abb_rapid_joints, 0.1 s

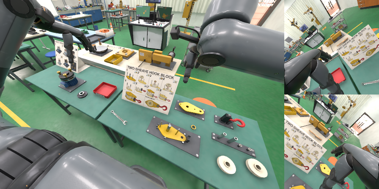R joints 94 55 -60 124 74 -97 87, 505 -7 1216, 0 0 -100, 100 0 0, 96, tips 17 -13 122, 29 106 123, 6 107 125, -18 107 121. L joints -17 80 59 124 91 -97 23, 406 449 1247, 0 0 -100, -100 0 0, 96, tips 17 13 122, 29 -106 123, 6 -107 125, -18 -107 121. Torso joints 682. Base. Camera 123 31 1437, 62 27 -73, 40 -92 0
T_ROB_R: MoveAbsJ [93.5,55.0,-60.2,124.2,73.9,-96.6,87.2], vmax, fine, tool0;
T_ROB_R: g_MoveTo 96.0;
T_ROB_R: Set_thumb [16.8,-12.7,121.9];
T_ROB_R: Set_index [29.1,106.0,123.5];
T_ROB_R: Set_middle [5.6,107.0,124.6];
T_ROB_R: Set_ring [-18.0,106.8,121.1];
T_ROB_L: MoveAbsJ [-16.5,79.8,58.7,124.2,91.1,-96.6,22.5], vmax, fine, tool0;
T_ROB_L: g_MoveTo 96.0;
T_ROB_L: Set_thumb [16.9,12.7,121.9];
T_ROB_L: Set_index [29.1,-106.0,123.5];
T_ROB_L: Set_middle [5.6,-106.9,124.6];
T_ROB_L: Set_ring [-18.0,-107.0,121.0];
Set_torso [682.4];
Set_base [0.0,0.0,0.0];

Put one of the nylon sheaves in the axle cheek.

T_ROB_R: MoveAbsJ [93.6,54.9,-60.2,124.2,73.9,-96.7,87.2], vmax, fine, tool0;
T_ROB_L: MoveAbsJ [-16.6,79.6,58.7,124.1,91.1,-96.6,22.3], vmax, fine, tool0;
Set_base [0.0,0.0,-2.7];
